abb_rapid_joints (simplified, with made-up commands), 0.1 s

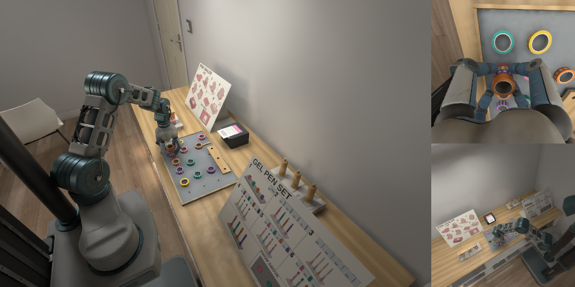R joints -97 54 41 95 0 44 88, 347 455 43, 0 0 -100, 71 -70 0, 36, tips 0 -27 157, 28 0 157, 0 28 157, -27 0 157. Torso joints 581. Base. Camera 218 -404 757, 31 71 -64, 89 -44 -5
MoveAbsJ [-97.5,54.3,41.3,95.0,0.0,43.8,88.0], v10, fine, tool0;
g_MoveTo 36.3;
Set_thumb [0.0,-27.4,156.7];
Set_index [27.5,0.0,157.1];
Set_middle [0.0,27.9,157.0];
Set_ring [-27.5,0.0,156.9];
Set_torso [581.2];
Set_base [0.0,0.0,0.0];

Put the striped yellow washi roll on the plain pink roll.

MoveAbsJ [-97.5,54.3,41.2,95.1,0.0,43.6,87.9], v10, fine, tool0;
g_MoveTo 38.3;
Set_thumb [0.0,-29.4,156.6];
Set_index [29.6,0.0,157.0];
Set_middle [0.0,29.9,157.0];
Set_ring [-29.5,0.0,156.9];
